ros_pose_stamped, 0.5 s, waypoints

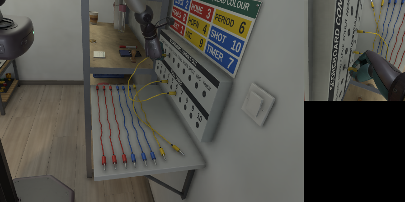R 699 151 273, 58 67 -47, -1 -57 -82, 2, tips 16 36 123, 16 59 125, 7 45 62, -10 43 55, -22 42 50. Base. Camera 350 -807 607, 28 81 -51, 96 -25 13
pose: {position: {x: 0.6989, y: 0.1510, z: 0.2735}, orientation: {x: -0.844, y: 0.147, z: -0.266, w: 0.442}}
gripper: {position: 0.0017}
thumb: {thumb_x: 0.0158, thumb_y: 0.0356, thumb_z: 0.1234}
index: {index_x: 0.0156, index_y: 0.0593, index_z: 0.1253}
middle: {middle_x: 0.0065, middle_y: 0.0454, middle_z: 0.0621}
ring: {ring_x: -0.0100, ring_y: 0.0434, ring_z: 0.0554}
little: {little_x: -0.0221, little_y: 0.0416, little_z: 0.0504}
base: {forward: 0.0000, left: 0.0000, turn_left: 0.000}

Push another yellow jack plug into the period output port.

pose: {position: {x: 0.7081, y: 0.1510, z: 0.2756}, orientation: {x: -0.843, y: 0.146, z: -0.268, w: 0.443}}
gripper: {position: 0.0003}
thumb: {thumb_x: 0.0204, thumb_y: 0.0630, thumb_z: 0.1118}
index: {index_x: 0.0216, index_y: 0.0304, index_z: 0.1113}
middle: {middle_x: 0.0065, middle_y: 0.0453, middle_z: 0.0619}
ring: {ring_x: -0.0102, ring_y: 0.0436, ring_z: 0.0554}
little: {little_x: -0.0216, little_y: 0.0415, little_z: 0.0505}
